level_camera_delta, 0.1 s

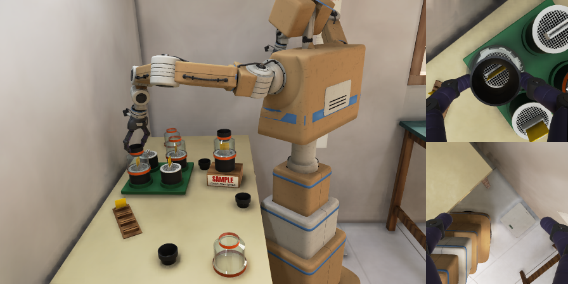R 302 306 1667, -20 96 22, 73 0 68, 107, tips 0 -62 146, 0 61 147. L -336 481 1178, -23 96 16, 59 0 80, 51, tips 0 32 145, 0 -35 146. Base. Camera 1431, -2 37 93, 100 4 0

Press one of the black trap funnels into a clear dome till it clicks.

R500500500500500500501i500500500 L500504498500500499503t500503500i500497500 B500500500
